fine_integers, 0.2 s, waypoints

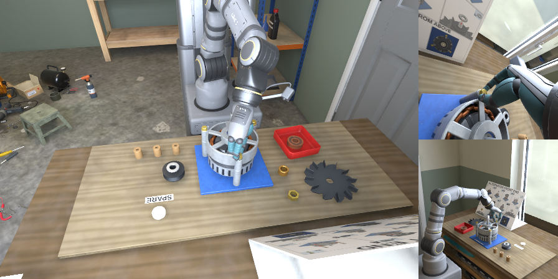R 532 -8 129, -2 2 -100, 79 -61 -3, 1, tips 12 30 104, 13 50 105, 6 37 55. Base. Camera 913 -126 527, -74 10 -67, 14 99 -1
53215,-801,12901,-27936,-13816,135,135,1231,2972,10387,1315,5018,10478,576,3716,5510,0,0,0

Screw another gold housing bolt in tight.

53262,-809,13062,-31174,-3691,8,0,1431,4117,9957,1530,3846,10070,572,3714,5420,-14,11,4
